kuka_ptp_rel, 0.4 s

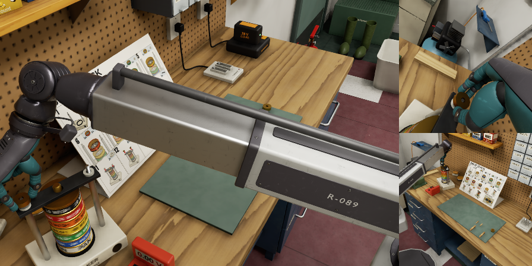R joints -21 100 234 31 -80 -57, 715 361 242, 0 0 -100, 21 98 0, 23, tips 15 28 122, 24 65 123, 6 65 123, -9 30 74, -17 31 65. Torso joints 700. Base. Camera 166 541 794, 46 -62 -64, -80 -60 0

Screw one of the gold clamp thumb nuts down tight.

PTP_REL {A1 -5.93, A2 0.78, A3 -46.2, A4 -28.08, A5 13.12, A6 51.15}
GRIP(7.4)
SET_thumb({thumb_x 0.5, thumb_y -0.1, thumb_z 0.0})
SET_index({index_x 0.0, index_y 0.1, index_z 0.6})
SET_middle({middle_x 0.2, middle_y 0.3, middle_z 0.6})
SET_ring({ring_x 0.2, ring_y -1.2, ring_z -3.9})
SET_little({little_x 0.1, little_y -1.1, little_z -3.9})
